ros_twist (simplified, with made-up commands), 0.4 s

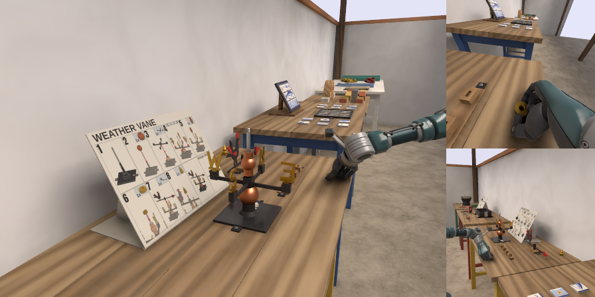R 627 -269 -3, 51 9 -86, 18 -98 1, 15, tips 18 26 107, 17 68 108, 6 44 74, -10 40 66, -21 39 60. Base. Camera 121 753 429, 69 -66 -28, -70 -72 -2

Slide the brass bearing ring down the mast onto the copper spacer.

twist: {linear: {x: -0.001, y: -0.002, z: 0.028}, angular: {x: 0.00, y: 0.00, z: 0.00}}
gripper: {position: 0.000}
thumb: {thumb_x: 0.002, thumb_y: 0.024, thumb_z: -0.005}
index: {index_x: 0.005, index_y: -0.022, index_z: -0.006}
middle: {middle_x: 0.000, middle_y: 0.000, middle_z: -0.013}
ring: {ring_x: 0.000, ring_y: 0.000, ring_z: -0.011}
little: {little_x: 0.003, little_y: 0.003, little_z: -0.011}
cmd_vel: {linear: {x: 0.000, y: 0.000}, angular: {z: 0.000}}
